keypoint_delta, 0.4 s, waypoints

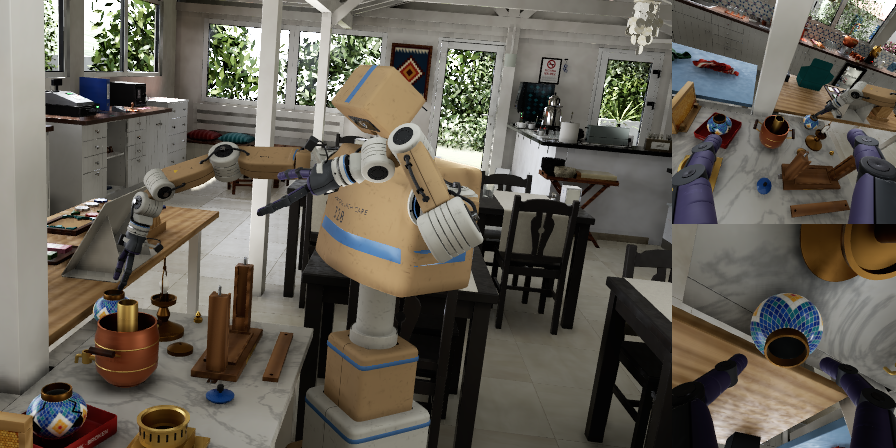R -574 648 1860, -29 95 -14, 43 0 -90, 75, tips 0 -46 146, 0 45 146. L -107 261 1375, -86 40 32, 17 -35 92, 126, tips 0 75 146, 0 -74 147. Base. Camera 792, 2 22 97, 100 -8 0

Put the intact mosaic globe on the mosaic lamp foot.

R490535490496500504500500496t500500500i500500500 L500500500501500500501500500
